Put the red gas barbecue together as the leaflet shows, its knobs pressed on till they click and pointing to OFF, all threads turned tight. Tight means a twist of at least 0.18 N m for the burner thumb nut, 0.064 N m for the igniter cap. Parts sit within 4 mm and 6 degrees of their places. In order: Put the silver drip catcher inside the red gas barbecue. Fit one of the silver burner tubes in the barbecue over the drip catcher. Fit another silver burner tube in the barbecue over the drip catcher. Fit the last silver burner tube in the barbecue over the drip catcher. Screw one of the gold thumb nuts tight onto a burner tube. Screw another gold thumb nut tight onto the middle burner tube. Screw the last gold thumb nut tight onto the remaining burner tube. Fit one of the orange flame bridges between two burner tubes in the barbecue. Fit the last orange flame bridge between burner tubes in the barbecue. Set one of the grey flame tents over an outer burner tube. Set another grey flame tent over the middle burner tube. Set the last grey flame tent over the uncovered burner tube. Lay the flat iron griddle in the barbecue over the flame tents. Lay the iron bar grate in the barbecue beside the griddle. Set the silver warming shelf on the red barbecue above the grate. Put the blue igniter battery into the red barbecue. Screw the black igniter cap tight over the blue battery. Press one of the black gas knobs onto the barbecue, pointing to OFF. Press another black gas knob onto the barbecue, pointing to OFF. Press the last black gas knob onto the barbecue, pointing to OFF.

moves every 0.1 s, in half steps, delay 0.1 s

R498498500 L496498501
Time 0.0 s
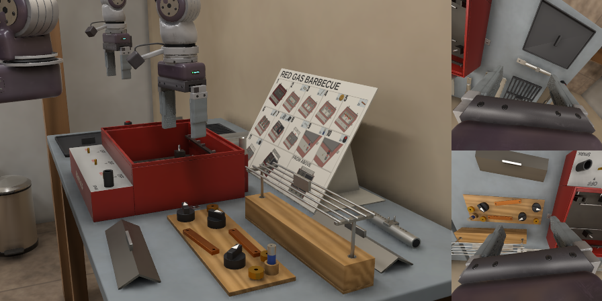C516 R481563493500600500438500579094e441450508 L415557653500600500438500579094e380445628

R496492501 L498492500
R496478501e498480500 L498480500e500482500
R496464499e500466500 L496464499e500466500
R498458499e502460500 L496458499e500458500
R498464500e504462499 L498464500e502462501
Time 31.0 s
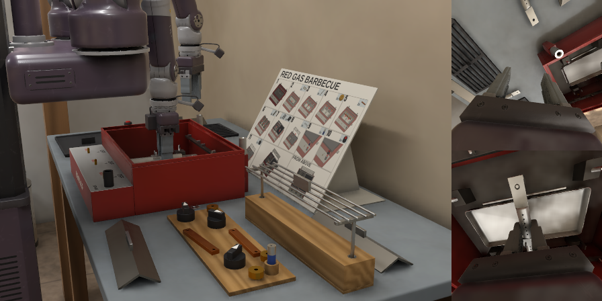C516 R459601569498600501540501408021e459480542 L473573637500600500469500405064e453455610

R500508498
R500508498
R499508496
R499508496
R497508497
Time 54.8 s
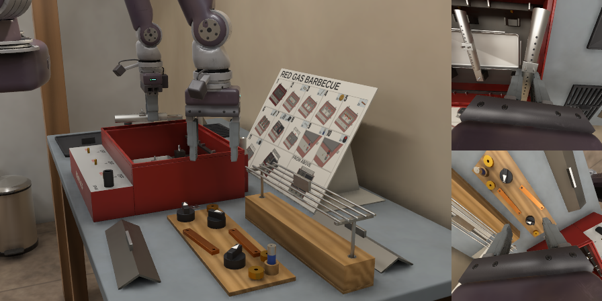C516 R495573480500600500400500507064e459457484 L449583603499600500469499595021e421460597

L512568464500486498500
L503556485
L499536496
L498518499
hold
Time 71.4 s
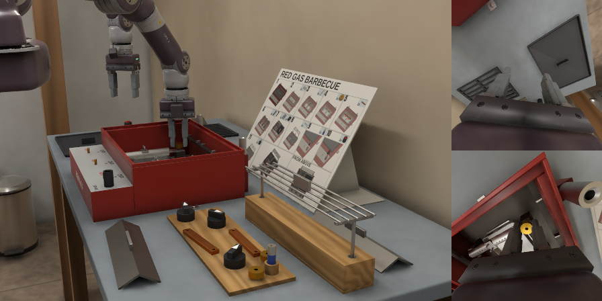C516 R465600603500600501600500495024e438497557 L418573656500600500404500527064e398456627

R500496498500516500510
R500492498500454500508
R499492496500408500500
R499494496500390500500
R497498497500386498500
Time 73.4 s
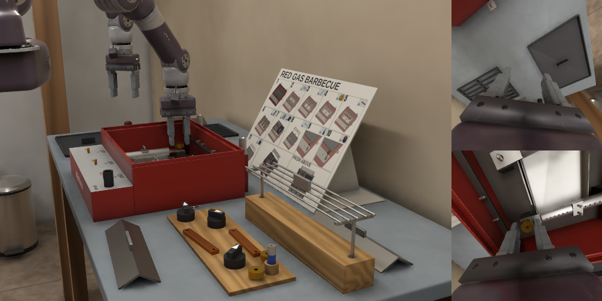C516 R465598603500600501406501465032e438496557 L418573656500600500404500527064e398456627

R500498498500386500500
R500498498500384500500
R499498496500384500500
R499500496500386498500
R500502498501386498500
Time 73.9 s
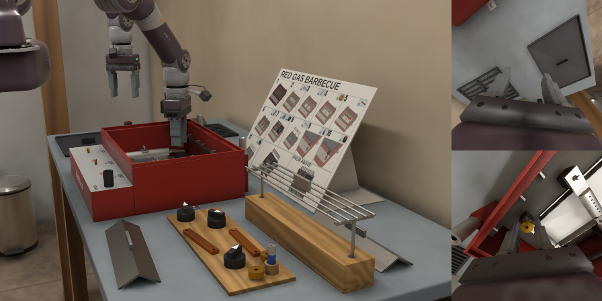C516 R465599603500600500488500401032e438496557 L418573656500600500404500527064e398456627

R500504498500386500500
R500502498500392500500
R500500498500432500500
hold
hold
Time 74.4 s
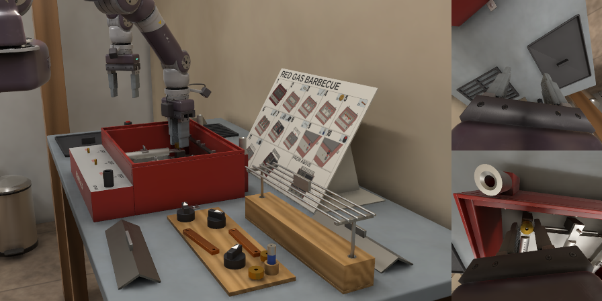C516 R465600604500600500566500425032e438497557 L418573656500600500404500527064e398456627

R497498497
R497498497502508500489
R499498496502548500500
R500498498500592500500
R500498498500612500500
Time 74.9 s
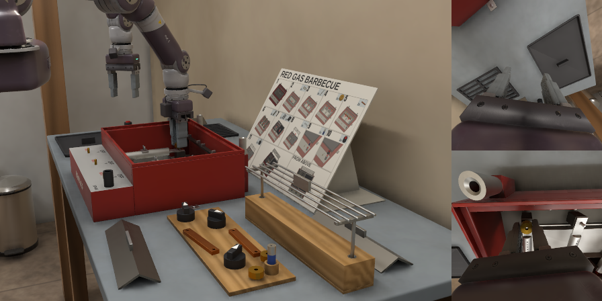C516 R465600603501600501545501411025e438497557 L418573656500600500404500527064e398456627

R500498498500610500500
R498498499500582500500
R498498499502552500500
R500498498502540500500
R500498498500538500500
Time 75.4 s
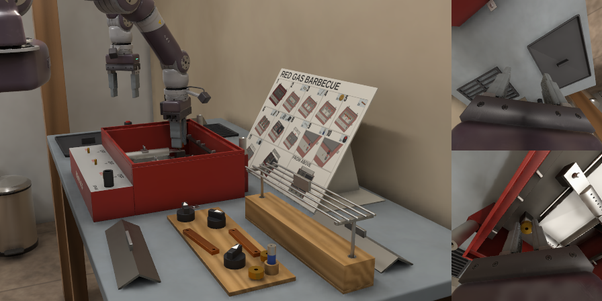C516 R465600603501600501470501405024e438497557 L418573656500600500404500527064e398456627

R500498498500538500500
R500498498502544501500
R500498498502570501500
R500498498500598500500
R500498498500612500500
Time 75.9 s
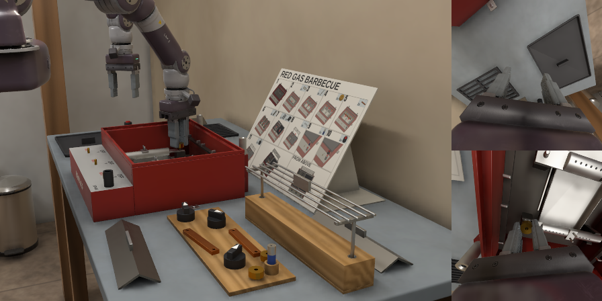C516 R465600603500600501426501433024e438497557 L418573656500600500404500527064e398456627

R500498498502616500500
R500498498502616500500
R500496498500614502500
R500496498500614502500
R500496498502616500500
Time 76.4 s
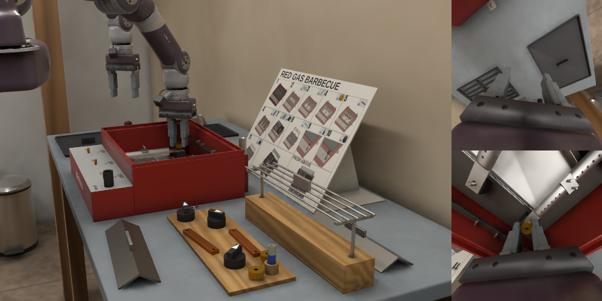C516 R465600603500600501406500535024e438497557 L418573656500600500404500527064e398456627

R500496498502616500500
R500496498500614500500
R500496498500614500500
R500496498502614500500
R500496498502616500500
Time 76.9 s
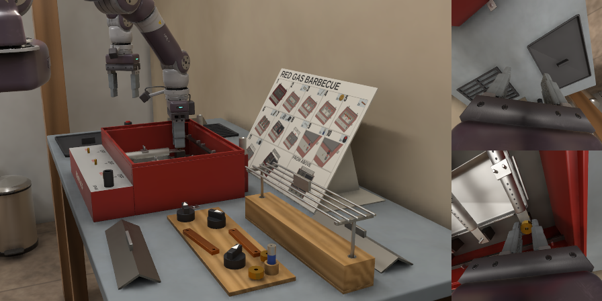C516 R465600603500600500488500599024e438497557 L418573656500600500404500527064e398456627

R500496498502610500500
R500496498502582500500
R500496498502554500500
R500496498502542500500
R500496498500538500500
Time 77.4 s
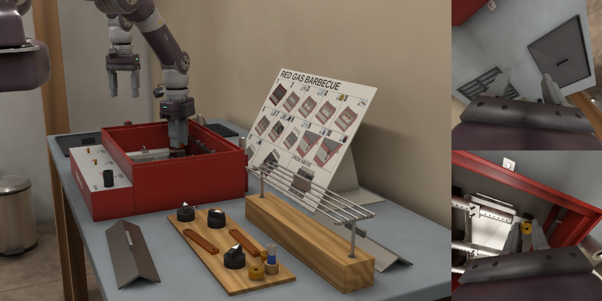C516 R465600603500600501562499579024e438497557 L418573656500600500404500527064e398456627

R500496498500536500500
R500496498502542500500
R500496498502570500500
R500496498502594500500
R500496498500580500500
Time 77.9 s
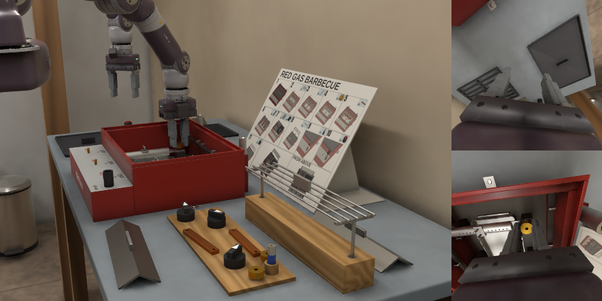C516 R465600603500600501593499537024e438497557 L418573656500600500404500527064e398456627

R500496498500554500500
R500496498502540500500
R500496498502538500500
R500496498500538500500
R500496498500534500500
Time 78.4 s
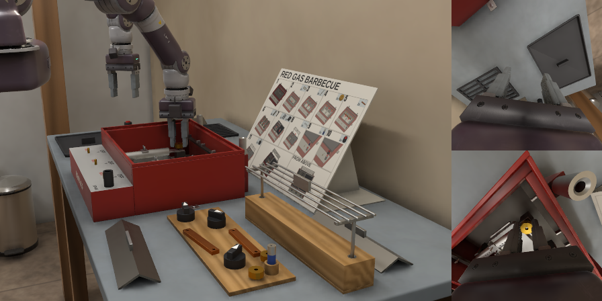C516 R465600603500600501599500488024e438497557 L418573656500600500404500527064e398456627

R500496498502522500500
R500496498502500500508
R500492498500452500500
R499492496500408500500
R497494497500388498500
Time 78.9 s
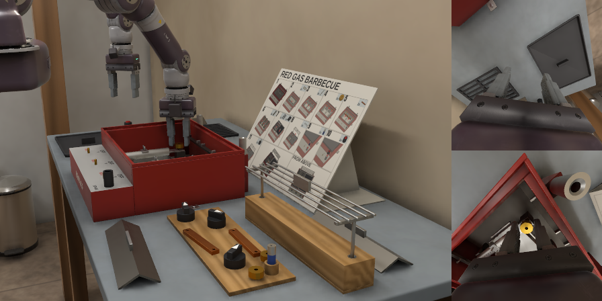C516 R465599604500600501600500500032e438497557 L418573656500600500404500527064e398456627

R497498497500386498500
R499498496500386500500
R499498496498384500500
R500498498500384500500
R498498499500384500500
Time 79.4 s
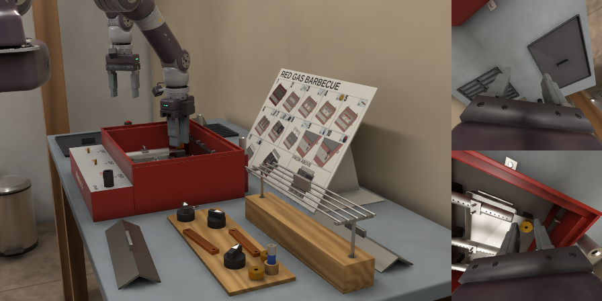C516 R465599603500600501546499589032e438496557 L418573656500600500404500527064e398456627

R499498496500386498500
R499498496500386498500
R499498496500386500500
R500498498500384500500
R500498498500384500500
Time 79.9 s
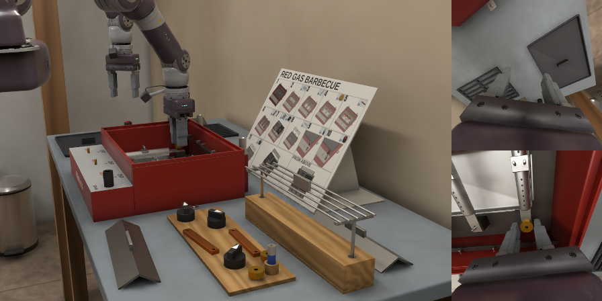C516 R465599603500600501442499582032e438496557 L418573656500600500404500527064e398456627

R497498497500386498500
R497498497500386498500
R500498498498384499500
R500498498498384500500
R499498496500384500500
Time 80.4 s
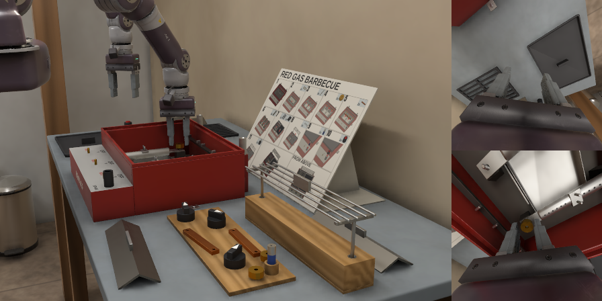C516 R465599603501600501401501486032e438496557 L418573656500600500404500527064e398456627

R499498496500386500500
R500496498500386500500
R498496499500384500500
R500498498501386498500
R499500496501386498500
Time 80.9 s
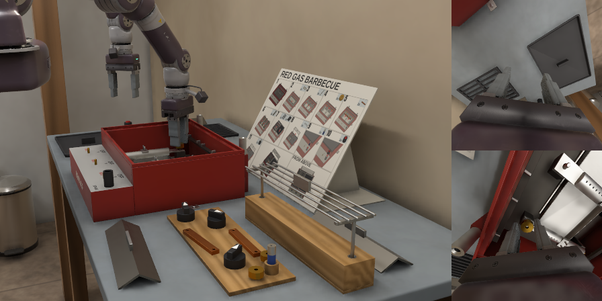C516 R465599603500600501467501406032e438496557 L418573656500600500404500527064e398456627

R499502496500384500500
R500504498500384500500
R500504498500394500500
R498500499500434500500
R497498497500476500500
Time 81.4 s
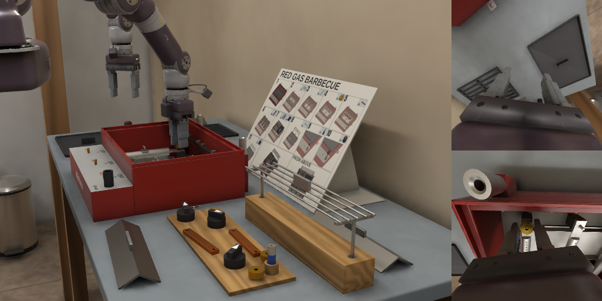C516 R465600603500600501563500422032e438497557 L418573656500600500404500527064e398456627

hold
hold
R500498498502550500489
R498498499502598500500
R497498497500614500500
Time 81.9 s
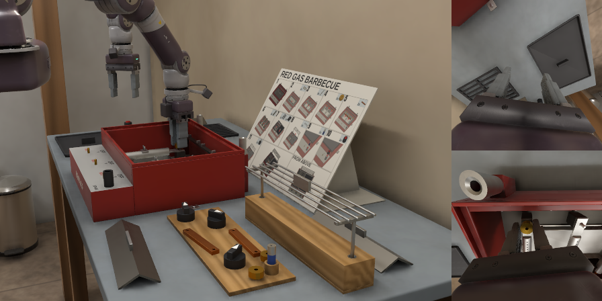C516 R465600603500600501546501411023e438497557 L418573656500600500404500527064e398456627

R498498499500616500500
R498498499500616500500
R498498499500614502500
R498498499502614501500
R498498499502616500500
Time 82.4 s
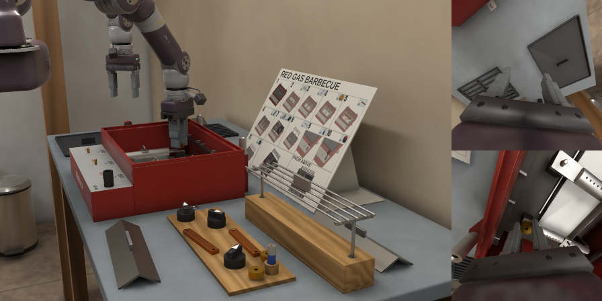C516 R465600603500600501442501418024e438497557 L418573656500600500404500527064e398456627

R498498499500616500500
R498498499500614502500
R498498499502614501500
R498498499502616500500
R498498499500616500500
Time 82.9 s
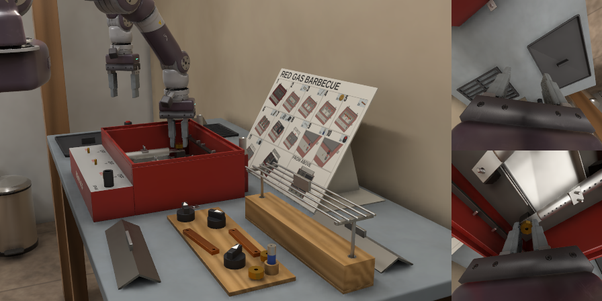C516 R465600603501600501401501514024e438497557 L418573656500600500404500527064e398456627

R498496499500614502500
R498496499502614501500
R498496499502616500500
R500496498502616500500
R500496498502614501500
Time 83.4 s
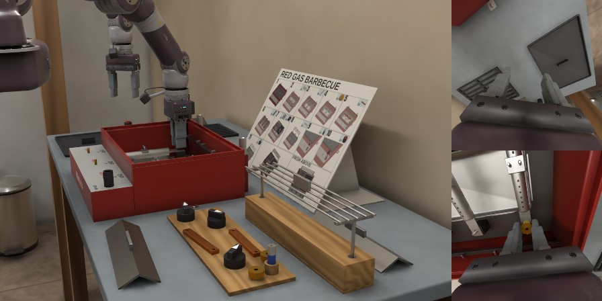C516 R465600603501600500467500595024e438497557 L418573656500600500404500527064e398456627

R500496498502614501500
R500496498502616500500
R500496498502616500500
R500496498502610500500
R500496498500582500500
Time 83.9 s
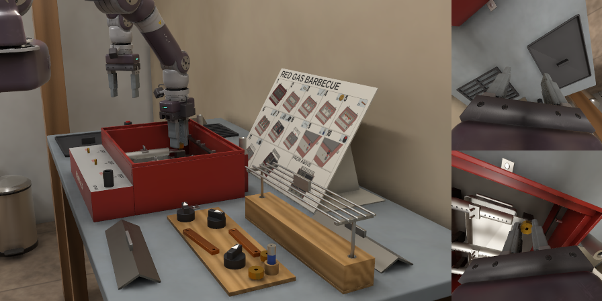C516 R465600603500600501569499573024e438497557 L418573656500600500404500527064e398456627

R498496499500554500500
R498496499502542500500
R498496499502538500500
R500496498500536500500
R499496496500542500500
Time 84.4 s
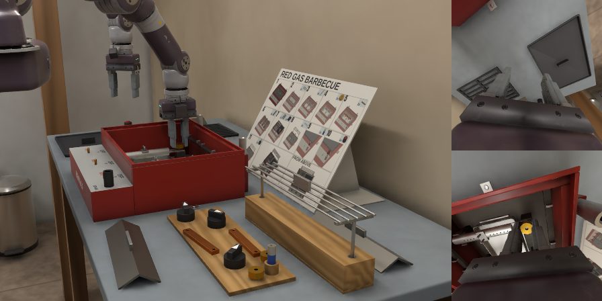C516 R465600603500600501595499531024e438497557 L419573656500600500404500527064e398456627

R499496496502570500500
R498496499502592500500
R498496499500564500500
R497496497500516500508
R497492497500456500500
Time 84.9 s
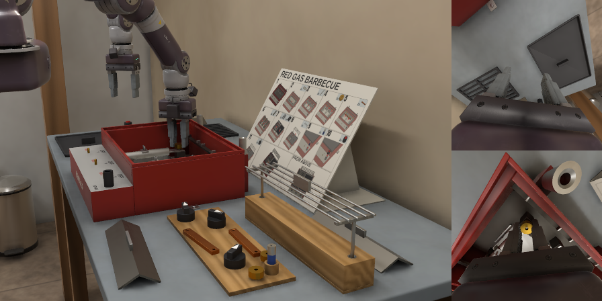C516 R465600603500600501597500476024e438497557 L419573656500600500404500527064e398456627

R497490497500408500500
R499492496500388500500
R501496498500384500500
R500498498500384500500
R499498496500386500500
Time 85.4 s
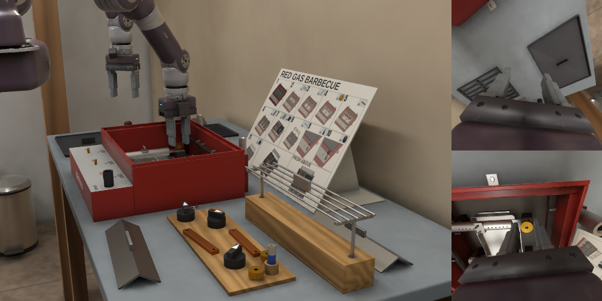C516 R465599603500600501580499561032e438496557 L418573656500600500404500527064e398456627

R499498496500386500500
R498498499500384500500
R498498499500384498500
R499498496500386498500
R499498496500386500500
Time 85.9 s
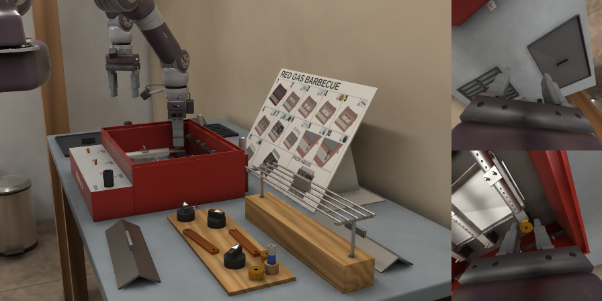C516 R465599603501600501483499598032e438496557 L418573656500600500404500527064e398456627

R499498496500384500500
R500498498500384500500
R500498498500386498500
R500498498500386498500
R497498497500386500500
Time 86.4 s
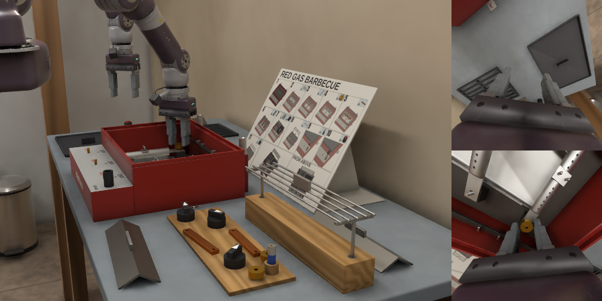C516 R465599603501600501405500530032e438496557 L418573656500600500404500527064e398456627

R497498497500386500500
R500498498500384498500
R500498498500384498500
R499498496500386498500
R499498496500386500500
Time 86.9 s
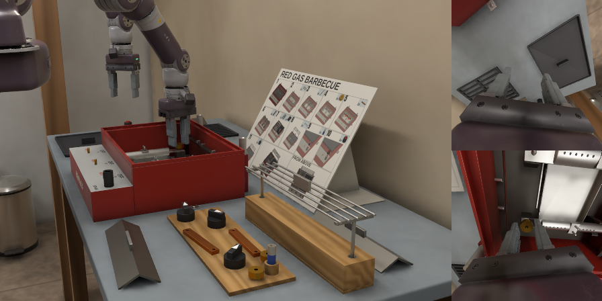C516 R465599603500600501430501429032e438496557 L418573656500600500404500527064e398456627

R500498498500384500500
R500500498500384498500
R500500498500386498500
R498502499500386500500
R497502497500392500500
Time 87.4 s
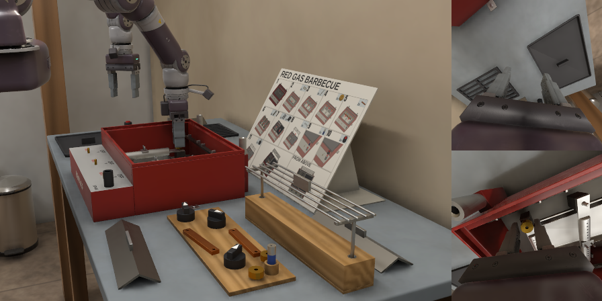C516 R465599603500600501531500405032e438496557 L418573656500600500404500527064e398456627

R499502496500434500500
R500500498500478500500
R500498498
hold
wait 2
R499498496502548500489
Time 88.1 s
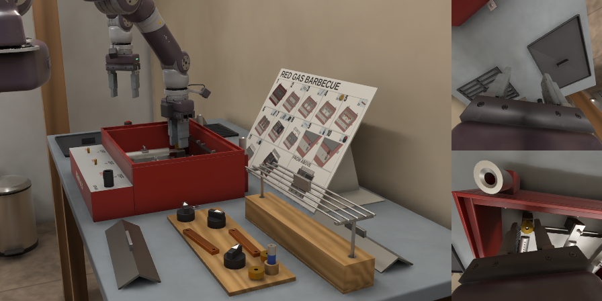C516 R465600603500600500566500425032e438497557 L418573656500600500404500527064e398456627

R499498496502596500500
R500498498500614500500
R498498499500616502500
R498498499502616500500
R498498499500610500500
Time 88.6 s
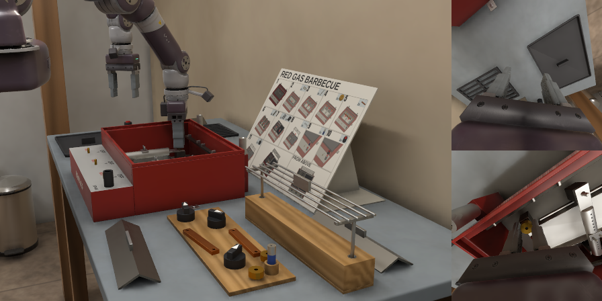C516 R465600603500600501493501400024e438497557 L418573656500600500404500527064e398456627

R498498499500582502500
R498498499500554502500
R498498499500540500500
R498498499500538500500
R498498499502538500500
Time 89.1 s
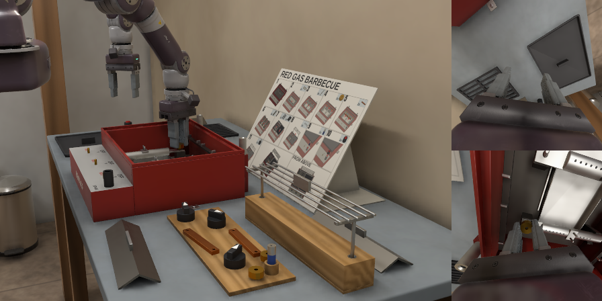C516 R465600603500600501429501429024e438497557 L418573656500600500404500527064e398456627

R498498499502542500500
R498496499500570500500
R498496499500598502500
R498496499502612501500
R498496499502614501500
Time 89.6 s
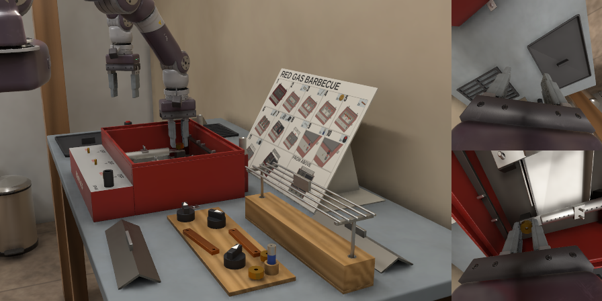C516 R465600603501600500402501481024e438497557 L418573656500600500404500527064e398456627

R498496499500614502500
R498496499500616502500
R498496499502616500500
R498496499502614500500
R498496499502614501500
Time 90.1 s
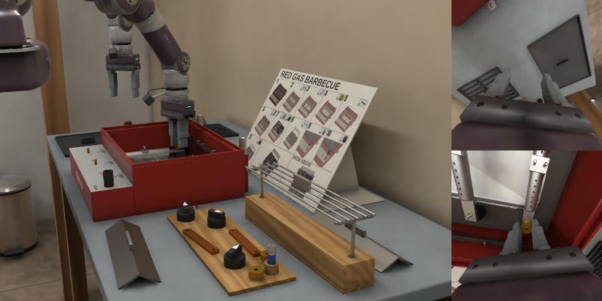C516 R465600603501600500438500579024e438497557 L418573656500600500404500527064e398456627

R498496499502614501500
R498496499502616501500
R498496499502616500500
R498496499502616500500
R498496499502614501500
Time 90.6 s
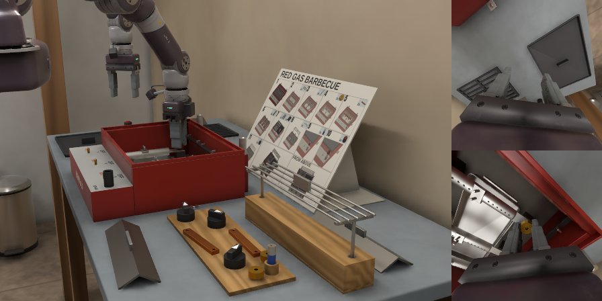C516 R465600603501600501541499591024e438497557 L418573656500600500404500527064e398456627

R498496499502614501500
R498496499500616500500
R498496499500616500500
R498496499502606500500
R498496499502566500500
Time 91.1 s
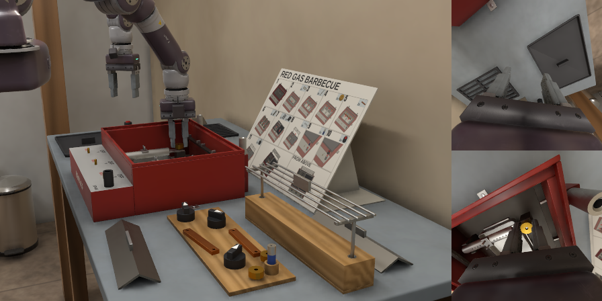C516 R465600603500600500600500505024e438497557 L418573656500600500404500527064e398456627

R498496499502524500500
hold
hold
hold
R498496499500492500508
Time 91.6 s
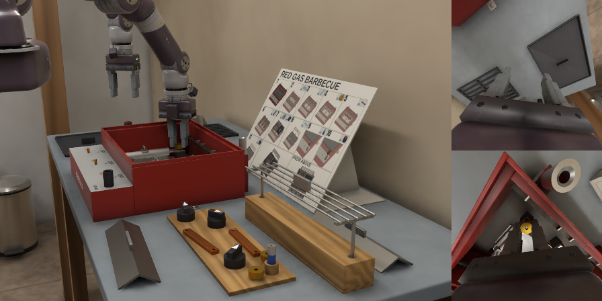C516 R465600603501600501597499475024e438497557 L418573656500600500404500527064e398456627

R498492499500452500500
R499490496500410500500
R499492496500392500500
R500496498500388500500
R500498498500388500500
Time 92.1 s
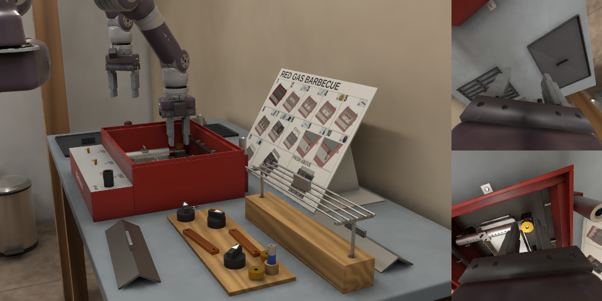C516 R465599603501600501591499541032e438496557 L418573656500600500404500527064e398456627

R499498496500390500500
R499498496500390500500
R500498498500388500500
R500498498500388498500
R499498496500388498500
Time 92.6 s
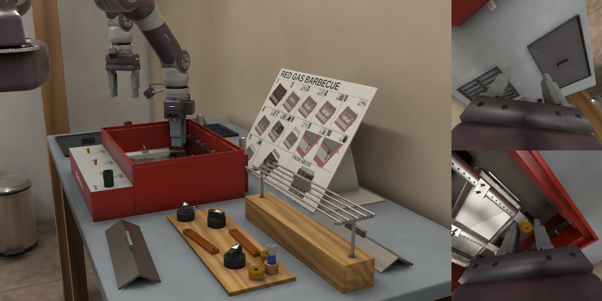C516 R465599603500600501509499600032e438496557 L418573656500600500404500527064e398456627

R497498497500390500500
R498498499498390500500
R500498498500388498500
R500498498500388500500
R499498496500388500500
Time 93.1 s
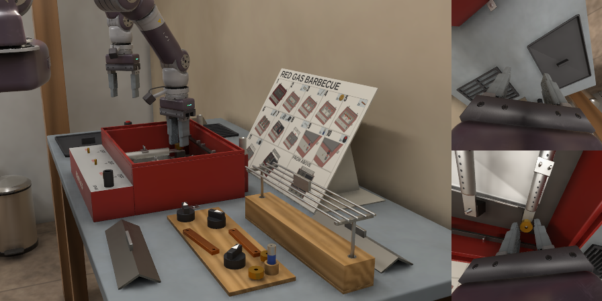C516 R465599603501600501418500557032e438496557 L418573656500600500404500527064e398456627

R499498496500390498500
R499496496500390498500
R498498499500388500500
R500500498500388500500
R500502498500390498500
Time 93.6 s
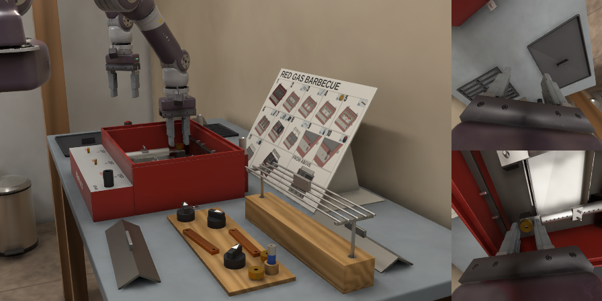C516 R465599603500600501410501456032e438496557 L418573656500600500404500527064e398456627

R500502498500388498500
R499502496500396500500
R499500496500436500500
R500500498500478500500
hold
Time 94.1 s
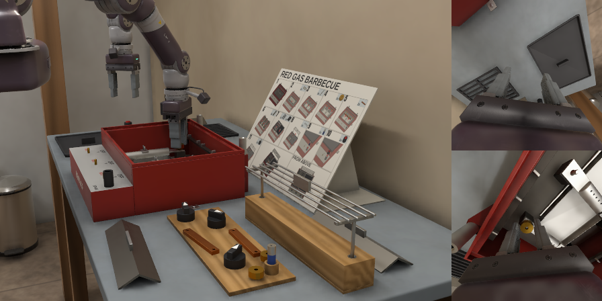C516 R465600603500600501470501405032e438497557 L418573656500600500404500527064e398456627

R497498497
hold
hold
R500498498500548500489
R500498498500594500500
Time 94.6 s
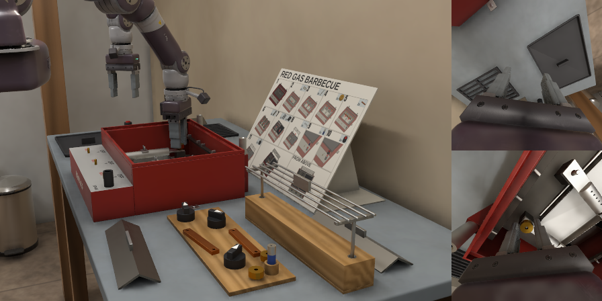C516 R465600603500600501466501406032e438497557 L418573656500600500404500527064e398456627

R500498498502610500500
R500498498502612500500
R499498496500612500500
R499498496500606500500
R499498496500580500500
